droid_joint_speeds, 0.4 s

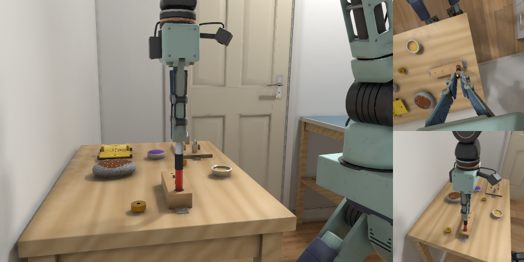R joints -9 17 -15 95 5 69 2, 504 -23 987, 0 1 -100, 16 99 1, 11. Torso joints 255. Base. Camera 679 531 1091, -35 -92 -18, -93 36 1

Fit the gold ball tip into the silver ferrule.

[0.00, 0.00, 0.00, 0.01, 0.00, -0.01, 0.00, 0.71, 0.000, 0.000, 0.000, 0.000]
